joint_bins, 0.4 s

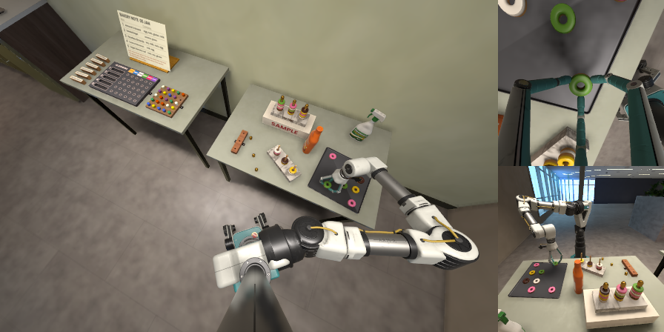R joints 71 118 -89 113 -88 65 55, 243 -558 54, 0 0 -100, -50 87 0, 40, tips 0 -27 199, 23 13 199, -23 13 199. Torso joints 263. Base. Camera 126 -28 1038, 35 -10 -93, -29 -96 -1

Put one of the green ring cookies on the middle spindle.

137 95 167 135 129 173 170 36 128 128 128 128 128 128 128 128 128 128 128 128 128
